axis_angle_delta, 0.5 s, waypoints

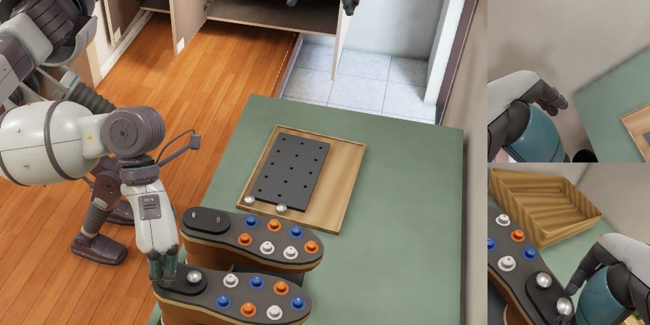R 623 -760 202, 0 0 -100, 43 -90 0, 18, tips 21 30 153, 23 84 155, 9 54 86. L 760 -24 346, 0 0 -100, -100 0 0, 119, tips 22 14 152, 30 -130 154, 6 -130 154. Base. Camera 922 -1331 1052, -19 70 -69, 97 26 0

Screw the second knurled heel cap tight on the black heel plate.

right position: 0.3 0.1 0.1; rotation: 0.00 -0.01 1.00 53.5; gripper: 1.6; thumb: 0.1 0.2 0.0; index: 0.0 0.0 0.0; middle: -0.1 0.0 0.6
left position: 0.0 0.0 0.0; rotation: 0.92 0.35 -0.15 0.1
base: 0.0 0.0 0.0
